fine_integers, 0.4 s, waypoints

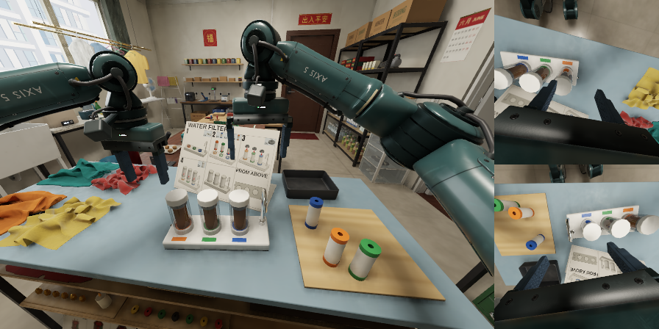R 476 -67 277, 0 0 -100, 0 100 0, 110. L 463 191 232, 0 0 -100, 22 98 0, 72. Base. Head -5 28. Camera 120 -8 433, 88 -8 -46, -9 -100 0
47556,-6706,27687,9,31414,-7,11000,46281,19084,23205,-3424,-31204,51,7200,0,0,0,-909,4803

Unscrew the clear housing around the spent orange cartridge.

47567,-6696,27680,8,31418,0,11000,50451,14191,21218,-5637,-30936,110,7200,-5,-3,0,-905,4803
